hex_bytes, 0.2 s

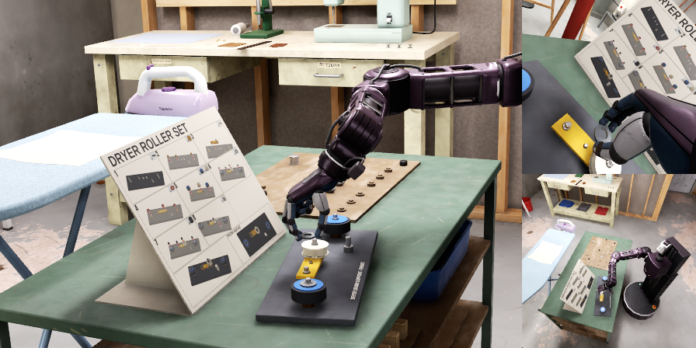R 58 519 1455, 1 100 0, -100 1 9, 21, tips 13 20 104, 21 53 106, 5 54 105, -8 35 51, -18 34 46. Base. Camera 609, -1 27 96, 100 5 0

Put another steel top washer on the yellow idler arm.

95E8098737F78078F2EC9800800800800800800800800800800800800800800800800800800
